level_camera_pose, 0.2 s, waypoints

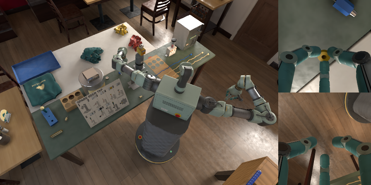R 786 1119 670, 0 100 0, -91 0 42, 31, tips 0 -24 147, 20 12 147, -20 12 146. L -132 1347 1191, 0 100 0, -95 0 -30, 16, tips 0 14 146, 14 -8 146, -16 -9 146. Base. Camera 1385, 2 85 53, 100 -3 0
R696780417500600500409500542031t500500500i500500500m500500500 L467837548500600500405500470016t500500500i500500500m500500500 B500500500

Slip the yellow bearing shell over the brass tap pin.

Rt500501500m499500500 L472826542500600500402500478001t500487494i484509491m515509491
